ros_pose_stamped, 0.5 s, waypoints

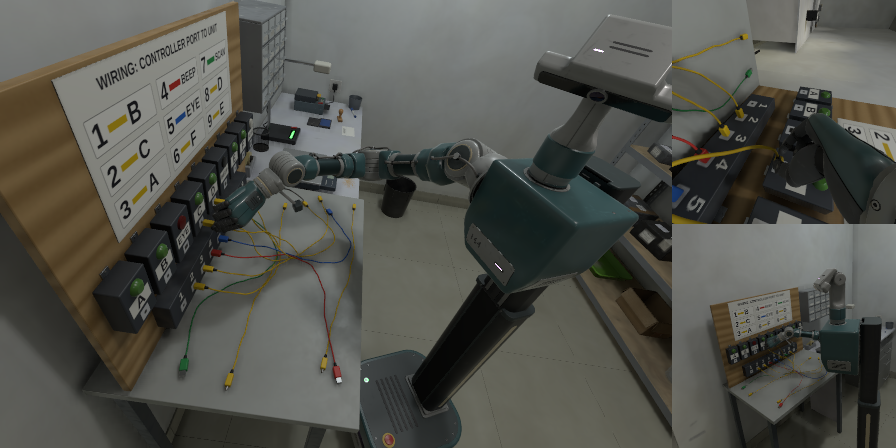R 632 -305 1000, 76 -30 -58, 37 93 0, 2, tips 16 35 124, 16 59 125, 7 44 71, -10 41 62, -21 40 57. Base. Camera 610 337 1562, -32 -69 -65, -94 30 15
pose: {position: {x: 0.6323, y: -0.3049, z: 0.9997}, orientation: {x: 0.170, y: 0.873, z: -0.085, w: 0.449}}
gripper: {position: 0.0021}
thumb: {thumb_x: 0.0160, thumb_y: 0.0347, thumb_z: 0.1236}
index: {index_x: 0.0157, index_y: 0.0594, index_z: 0.1248}
middle: {middle_x: 0.0066, middle_y: 0.0441, middle_z: 0.0708}
ring: {ring_x: -0.0097, ring_y: 0.0410, ring_z: 0.0623}
little: {little_x: -0.0214, little_y: 0.0400, little_z: 0.0568}
base: {forward: 0.0000, left: 0.0000, turn_left: 0.000}

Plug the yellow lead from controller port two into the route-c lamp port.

pose: {position: {x: 0.6292, y: -0.3037, z: 0.9979}, orientation: {x: 0.171, y: 0.870, z: -0.087, w: 0.454}}
gripper: {position: 0.0095}
thumb: {thumb_x: 0.0147, thumb_y: 0.0291, thumb_z: 0.1243}
index: {index_x: 0.0154, index_y: 0.0644, index_z: 0.1261}
middle: {middle_x: 0.0066, middle_y: 0.0440, middle_z: 0.0741}
ring: {ring_x: -0.0097, ring_y: 0.0407, ring_z: 0.0659}
little: {little_x: -0.0212, little_y: 0.0399, little_z: 0.0585}
base: {forward: -0.0002, left: 0.0002, turn_left: 0.000}
